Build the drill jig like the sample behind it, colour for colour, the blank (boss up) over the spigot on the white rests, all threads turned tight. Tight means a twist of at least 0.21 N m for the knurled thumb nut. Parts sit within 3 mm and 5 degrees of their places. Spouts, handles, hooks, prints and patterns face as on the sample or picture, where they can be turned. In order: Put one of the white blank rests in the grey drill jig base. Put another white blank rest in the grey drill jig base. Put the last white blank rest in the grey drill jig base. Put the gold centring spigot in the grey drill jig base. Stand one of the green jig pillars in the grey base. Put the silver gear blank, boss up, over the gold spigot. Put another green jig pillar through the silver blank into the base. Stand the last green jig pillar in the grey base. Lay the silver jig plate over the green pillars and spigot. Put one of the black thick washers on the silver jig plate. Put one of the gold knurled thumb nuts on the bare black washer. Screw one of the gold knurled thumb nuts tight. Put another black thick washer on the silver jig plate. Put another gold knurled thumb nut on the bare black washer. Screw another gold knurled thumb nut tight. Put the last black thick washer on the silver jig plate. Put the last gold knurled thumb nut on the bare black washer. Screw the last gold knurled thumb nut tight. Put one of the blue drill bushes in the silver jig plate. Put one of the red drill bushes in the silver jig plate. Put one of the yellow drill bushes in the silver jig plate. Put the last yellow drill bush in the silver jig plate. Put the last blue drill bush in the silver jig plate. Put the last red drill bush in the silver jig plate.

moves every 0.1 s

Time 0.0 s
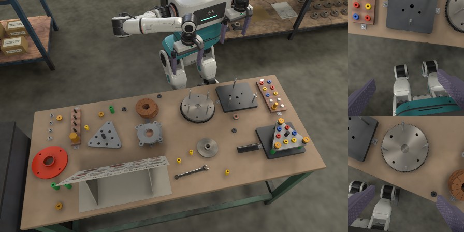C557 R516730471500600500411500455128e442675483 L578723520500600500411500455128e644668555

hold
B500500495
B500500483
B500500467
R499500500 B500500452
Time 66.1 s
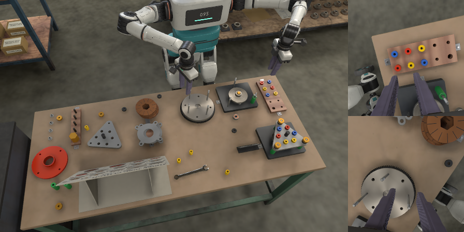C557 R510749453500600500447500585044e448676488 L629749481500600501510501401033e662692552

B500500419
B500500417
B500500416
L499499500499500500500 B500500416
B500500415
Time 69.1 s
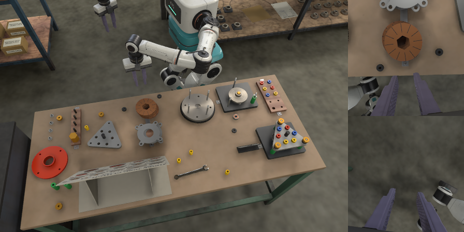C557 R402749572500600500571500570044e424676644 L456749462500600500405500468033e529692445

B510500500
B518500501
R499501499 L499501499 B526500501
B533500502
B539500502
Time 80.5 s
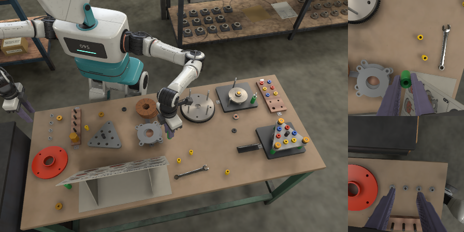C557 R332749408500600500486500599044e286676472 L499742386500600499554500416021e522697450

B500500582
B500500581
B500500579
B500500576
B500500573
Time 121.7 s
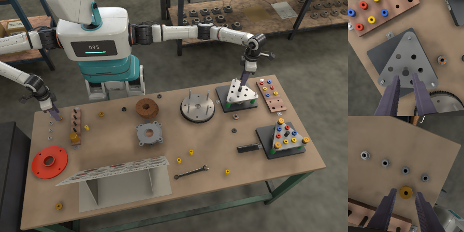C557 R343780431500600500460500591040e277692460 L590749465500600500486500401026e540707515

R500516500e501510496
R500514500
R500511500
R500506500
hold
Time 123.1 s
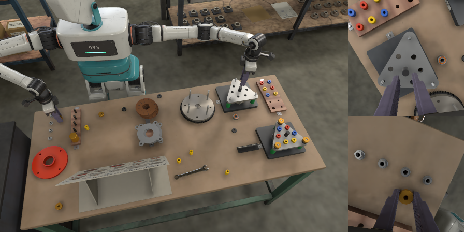C557 R343786431500600500460500592029e277696459 L590749465500600500486500401026e540708515

R500493500 L492500498500500499511
R500484500 L483500495
R500471500 L470500492
R500460500 L458500489e498510511
R500454500 L451500488e498511511
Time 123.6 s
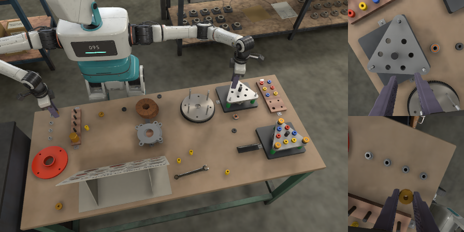C557 R343771431500600500460501592029e276692462 L575749461501600500486500401037e539711520

R500452500 L448500486e499507506
R500453500 L448500486
R500457500 L448500486
R500468500 L448500486
R500480500 L447500486500500502500
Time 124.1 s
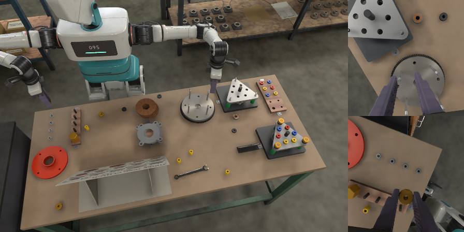C557 R343749431500600500460500592029e276686465 L547749453502600500486500401037e539713522

R500491499 L447500486
L448500485
L448500485
L447500485
L447500486
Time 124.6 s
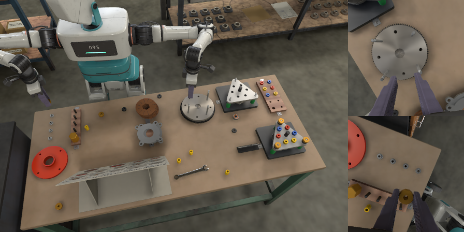C557 R343748431500600500460500592029e277685465 L518749445501600500486500401037e540708514

L447500486
L447500488
L447500490e496481469
L446500493e494477468
L446499496
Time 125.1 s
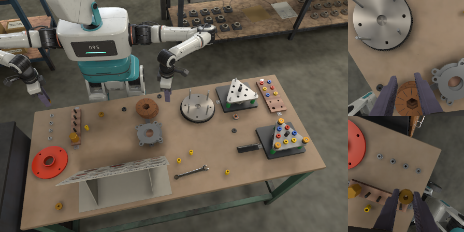C557 R343748431500600500460500592029e277685465 L490749440501600500486500401037e538698497

L446500500
L446500502
L446500504
L446500506e477476462
L446499507
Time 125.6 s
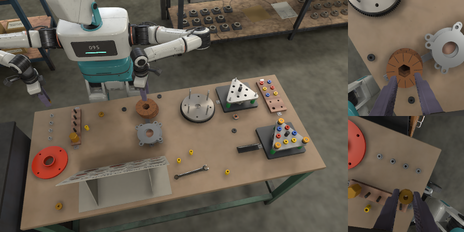C557 R343748431500600500460500592029e277685465 L461750442501600500486500401037e530686476

L446499507
L447500507
L450501506e462481466
L458506505
L468514504
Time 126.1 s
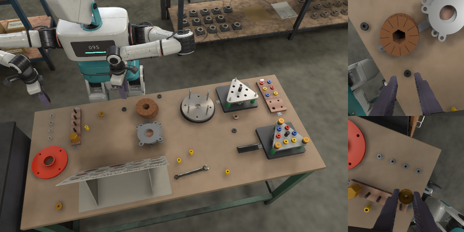C557 R343748431500600500460500592029e277685465 L436752446501600500486500401037e511676457

L477530502
L484543501
L490548501e487519482
L495546501e490519486
L498535500
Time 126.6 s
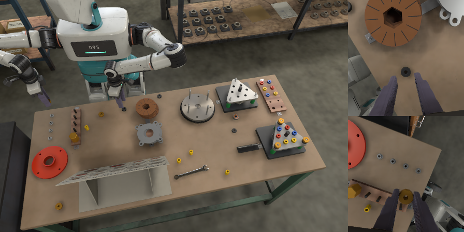C557 R343748431500600500460500592029e276685465 L430774447501600500486500401037e501683446

L499522500
L500510500
hold
hold
hold
L500504500
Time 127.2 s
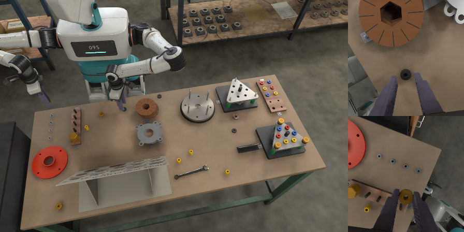C557 R343748431500600500460500592029e276685465 L430778447500600500486500401037e501687444

L500509500
L500514500
L501515500
L501513500
L500510500
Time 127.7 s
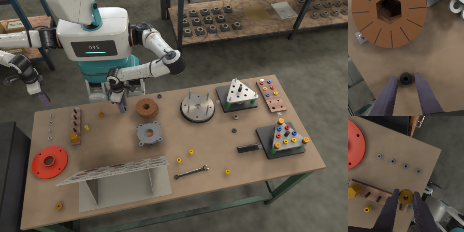C557 R343748431500600500460500592029e276685465 L430785447500600500486500401037e500691443

hold
hold
L500500500
L500500500500500500464
hold
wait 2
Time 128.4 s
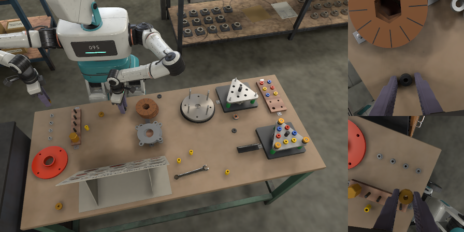C557 R343748431500600500460500592029e276685465 L430786447500600500486500401037e499692442

hold
hold
hold
hold
L500492500
L500482500
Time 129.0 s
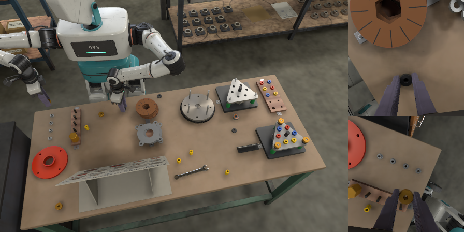C557 R343748431500600500460500592029e276685465 L430784447500600500486500401025e500691443

L500468500e505481508
L501457500e507474512
L502451500e509473515
L504450500e511476517
L510452499e514480520
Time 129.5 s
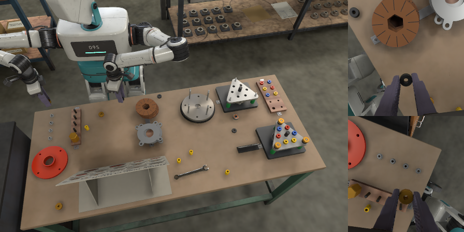C557 R343748431500600500460500592029e276685465 L431759447500600500486500401025e504679450

L517458498
L524473498
L531488498
L541496497
L549499497
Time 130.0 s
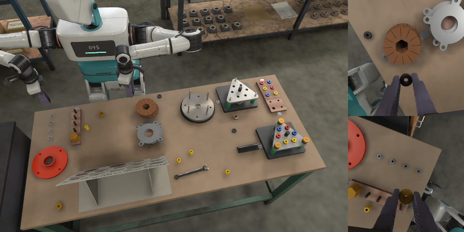C557 R343748431500600500460500592029e276685465 L448749446499600500486500401025e519679464

L553501496e537520542
L553501496
L553500496
L553500496
L553500496
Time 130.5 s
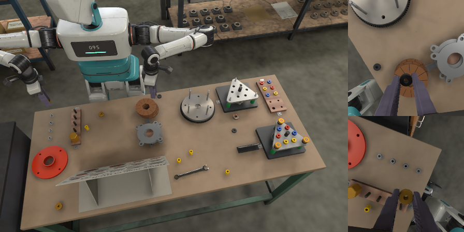C557 R343748431500600500460500592029e276685465 L477749444499600500486500401025e535692487

L554500496
L554501496
L553501496
L553500495
L554499495
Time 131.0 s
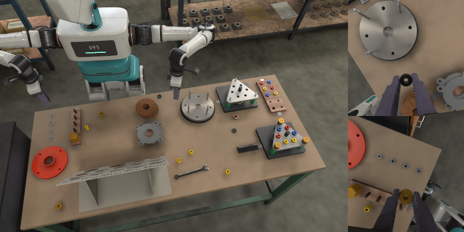C557 R343748431500600500460500592029e276685465 L506749442499600500486500401025e540703505

L554500496
L554500497
L554500498
L554500500
L554500503
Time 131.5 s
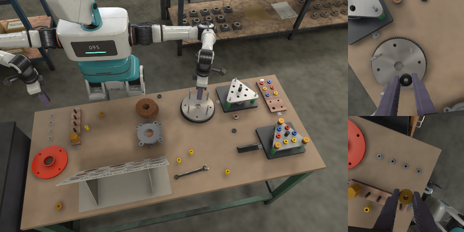C557 R343748431500600500460500592029e276685465 L535749443499600500486500401025e540707513

L554500504
L553500506
L553500507
L553499508
L552501508
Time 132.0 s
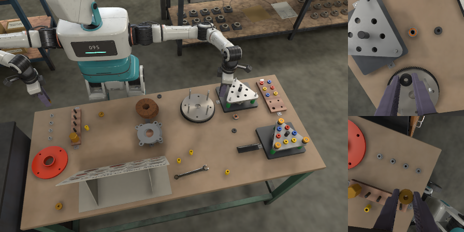C557 R343748431500600500460500592029e276685465 L563749448499600500486500401025e540707514

L543507506
L532514504
L519517502
L508516500
L502510500
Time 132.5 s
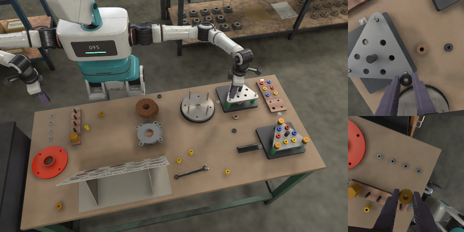C557 R343748431500600500460500592029e276685465 L575757450500600500486500401025e540707513

hold
hold
hold
L499504499
L499509499
L500511500
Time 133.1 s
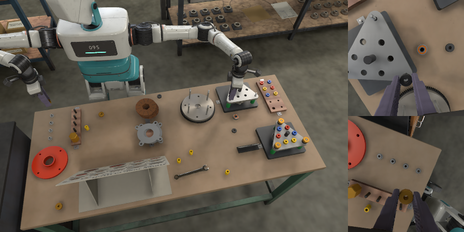C557 R343748431500600500460500592029e276685465 L575760450500600500486500401025e540707514

L500509500
hold
hold
L500500500
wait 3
L500501500
hold
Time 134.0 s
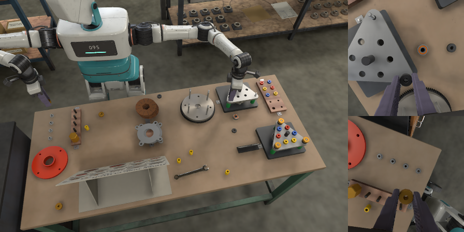C557 R343748431500600500460500592029e276685465 L575762450500600500486500401025e540708515

hold
hold
L500506500
L500511500
L500512500
L500509500
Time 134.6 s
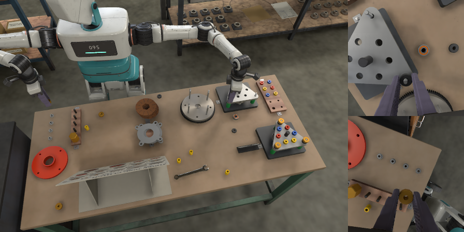C557 R343748431500600500460500592029e276685465 L575765450500600500486500401025e540708515

L500505500
hold
hold
L500501500500500500510
L500501499500500500508
hold
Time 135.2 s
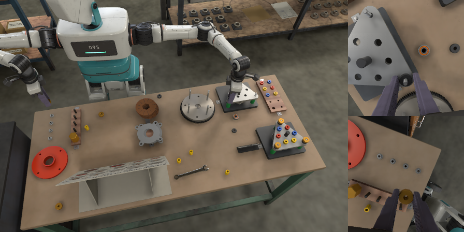C557 R343748431500600500460500592029e276685465 L575766449500600500486500401035e540708515

L500501500
L500496501
L500489500
L498479499500496500500
L496468499500490500500
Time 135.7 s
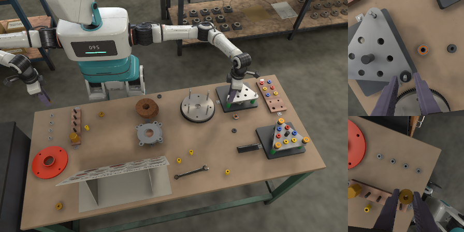C557 R343748431500600500460500592029e276685465 L574760449500600500491500400033e540707515

L488466499500485500507
L476472498500481500500
L465482497500479500500
L455492496500479501500
L450498496500479501500
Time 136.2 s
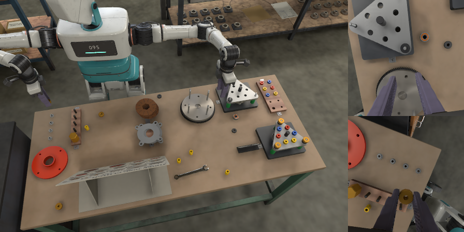C557 R343748431500600500460500592029e277685465 L557749448501600500527500404040e540707516

L449500496500479501500
L448501496500479501500
L448501496500479501500
L448501496500479501500
L448501495500479501500
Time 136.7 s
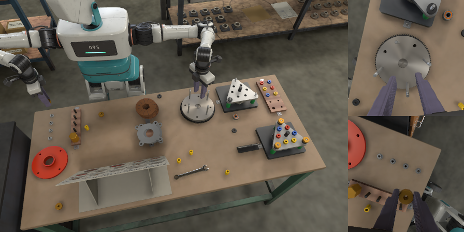C557 R343748431500600500460500592029e277685465 L529749445502600500562499422040e540707516

L449501495500480502500
L452501495500481502500
L460500496500484501500
L472500498500488501500
L484500499500493501500
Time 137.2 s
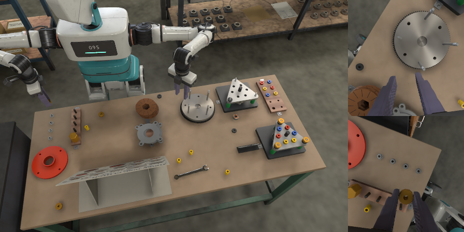C557 R343748431500600500460500592029e277685465 L509749443501600500582499443040e540705508

hold
hold
L500501500
hold
B500500498
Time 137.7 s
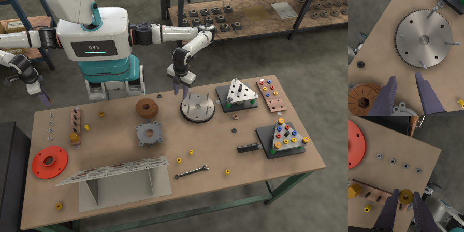C557 R343748431500600500460500592029e276685465 L508749443500600500583499444040e540705507

B500500494
B500500488
B500500481
B500500474
B500500468
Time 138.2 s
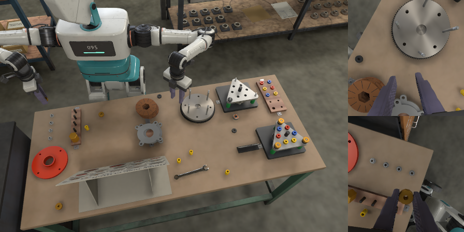C557 R338748435500600500466500594029e274685472 L503749436500600500578500438040e539705499

L499500499 B500500462
B500500456
R499500501 B500500450
B500500445
B500500441
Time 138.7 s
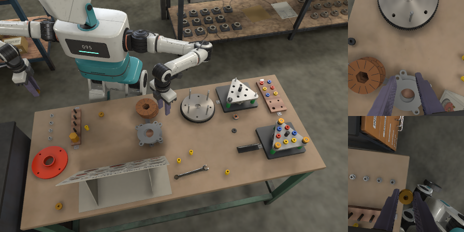C557 R323748448500600500484500599029e268685495 L486749418500600500566500425040e534705475

B500500436
B500500432
B500500428
B500500425
B500500422
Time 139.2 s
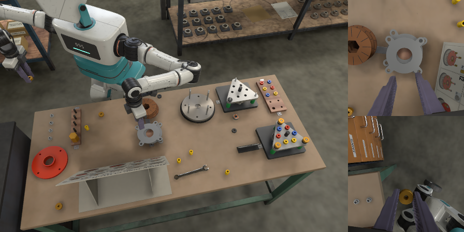C557 R308748472500600500511500599029e267685531 L456749399500600500543500410040e518705442

L499499500 B500500420
B500500418
B500500417
B500500416
B500500416
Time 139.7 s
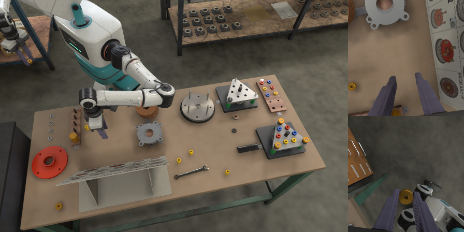C557 R298748503500600500542500591029e278685572 L416749388500600500513500401040e489705409

B500500417
B500500417
B500500418
B500500421
B500500424
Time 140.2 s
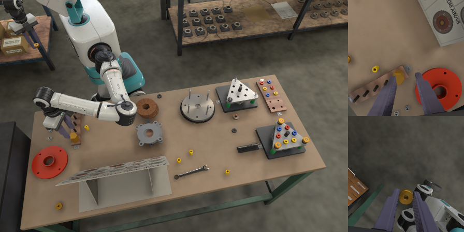C557 R299748535500600500568500574029e301685608 L376749390500600500482500402040e451704387

B500500426
B500500429
B500500433
B500500437
B500500442
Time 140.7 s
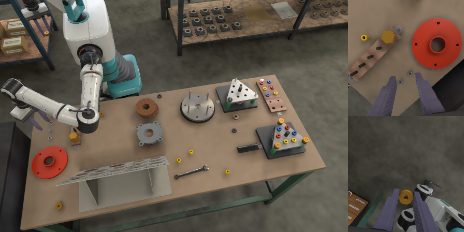C557 R307748561500600500584500554029e328685631 L344749401500600500457500410040e415704379

B500500447
L501500499 B500500453
B500500458
B500500464
B500500470
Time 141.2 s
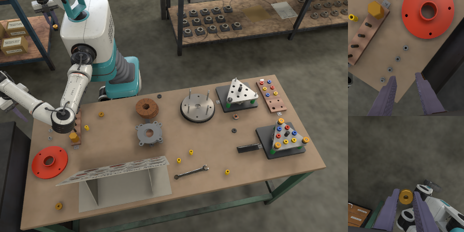C557 R316748576500600500592500539029e349685642 L326749411500600500443500418040e391705378

B500500476
R500499499 B500500483
R499499499 L501501499 B500500490
R499500499 B501500496
B510500499
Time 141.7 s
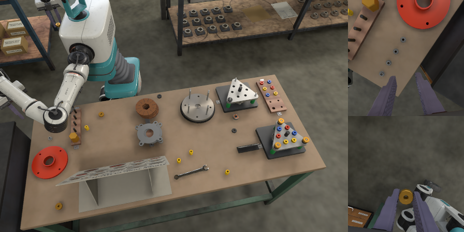C557 R318748579500600500594500535029e356685644 L321749414500600500439499421040e384705379

R500500500 B523500500
B533500500
B533500500
B522500500
B507500505
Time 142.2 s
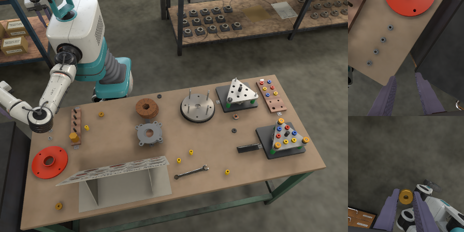C557 R303749579500600500594500535029e342685644 L307750414500600500439500421040e370705379

B499500519
B497500537
R499500499 L500500499 B499500549
R499500499 B500500549
B500500539
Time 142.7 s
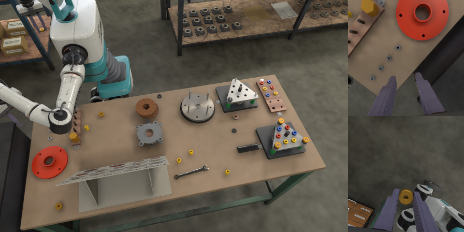C557 R296748566500600500587500549029e325685637 L324749403500600500452500412040e389705378

B500500521
hold
R500500501 L499500501
hold
hold
